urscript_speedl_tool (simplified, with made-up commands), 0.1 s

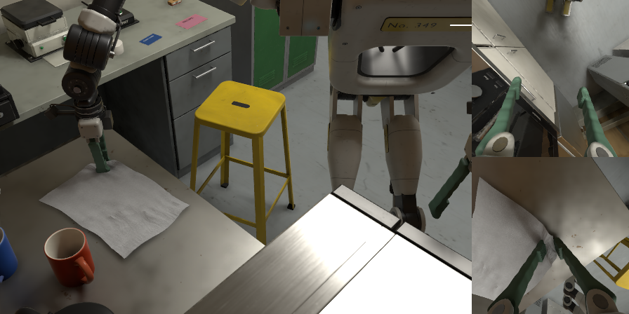R -347 825 916, 0 100 -2, -12 2 99, 16. L 414 647 588, 0 100 0, 100 0 -3, 124. Camera 1701, -1 66 75, 100 1 0

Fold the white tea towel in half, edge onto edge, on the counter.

right: speedl(in_tool([-0.002, -0.009, 0.004, 0.01, 0.01, -0.08]), a=5)
right: rq_move(239)
left: speedl(in_tool([0.000, 0.000, 0.000, 0.00, 0.00, 0.00]), a=5)
left: rq_move(0)
